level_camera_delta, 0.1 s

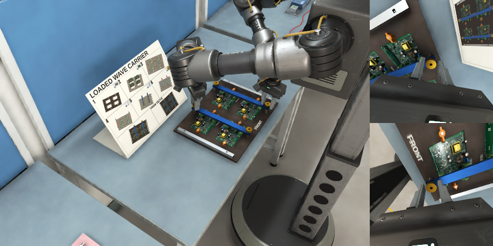R 344 988 1045, 1 100 0, -73 1 69, 32. L 34 986 1044, 1 100 0, -34 0 94, 32. Base. Camera 1049, -1 73 69, 100 1 0

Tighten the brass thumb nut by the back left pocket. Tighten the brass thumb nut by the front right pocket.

R500500501499442500500 L501500500500441500500
